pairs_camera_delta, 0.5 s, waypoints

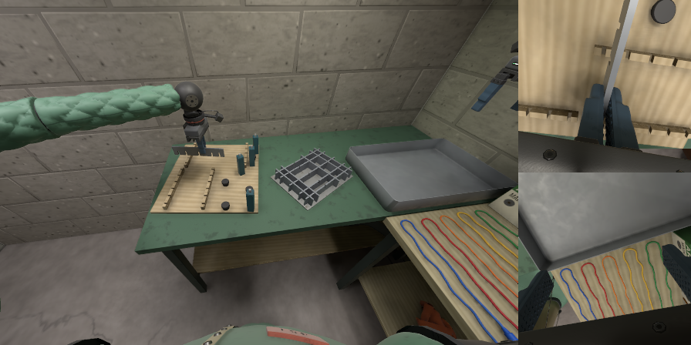R 694 -193 512, 0 72 69, 100 -2 2, 110. L -224 -91 707, 0 72 69, -8 69 -72, 5. Base. Head -2 43. Camera 567, 0 -72 -69

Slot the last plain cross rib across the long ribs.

R: position x=+0 y=+0 z=+0 rotation rx=+0.0 ry=+0.0 rz=+0.0 | L: position x=+165 y=-27 z=-52 rotation rx=+0.1 ry=+12.2 rz=+11.9 grip=-5 | base forward=+0 left=+0 turn_left=+0.0
